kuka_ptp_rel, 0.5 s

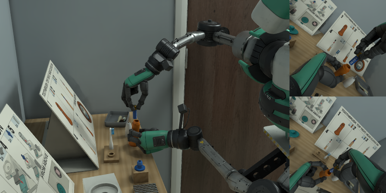R joints 114 66 -103 124 61 -66 61, 507 -195 152, 5 -2 -100, 100 8 5, 5, tips 15 35 124, 24 54 126, 6 57 125, -10 43 56, -22 41 51. L joints 36 7 -70 94 -43 -52 156, 506 -190 55, 50 -84 -21, -86 -52 1, 20, tips 15 -26 124, 24 -60 126, 8 -61 125, -10 -43 56, -22 -42 51. Torso joints 225. Base. Camera 536 848 562, -6 -94 -34, -100 6 -1

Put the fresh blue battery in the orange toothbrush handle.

R: PTP_REL {A1 0.03, A2 0.08, A3 0.02, A4 0.15, A5 -0.03, A6 -0.05, A7 0.05}
R: GRIP(0.0)
L: PTP_REL {A1 0.00, A2 0.12, A3 0.07, A4 0.36, A5 0.16, A6 -0.13, A7 -0.25}
L: GRIP(23.2)
L: SET_thumb({thumb_x -2.1, thumb_y 43.5, thumb_z 19.4})
L: SET_index({index_x 4.3, index_y -27.3, index_z 12.2})
L: SET_middle({middle_x 3.0, middle_y -18.4, middle_z 8.1})
